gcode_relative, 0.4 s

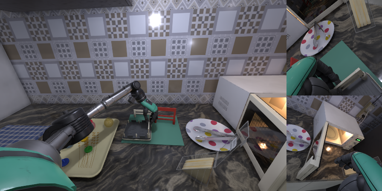R 427 -204 396, 0 0 -100, 100 0 0, 96, tips 15 -12 123, 21 106 124, 4 106 125, -13 107 122, -28 104 102. L 574 345 86, -5 6 -100, -40 91 8, 1, tips 16 -36 125, 23 -53 126, 4 -51 124, -13 -50 122, -28 -49 110. Base. Head 34 23. Camera 102 52 516, 74 52 -43, 56 -83 -3

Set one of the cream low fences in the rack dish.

T2 G91 G1 X0.0 Y0.0 Z0.0 A0.0 B0.0 C0.0 S12.0
T2 M100 (thumb) 0.2 5.7 -0.7
T2 M100 (index) 0.1 -8.9 0.2
T2 M100 (middle) -0.1 -6.5 0.1
T2 M100 (ring) -0.1 -8.3 0.1
T2 M100 (little) 0.0 -7.6 -0.1
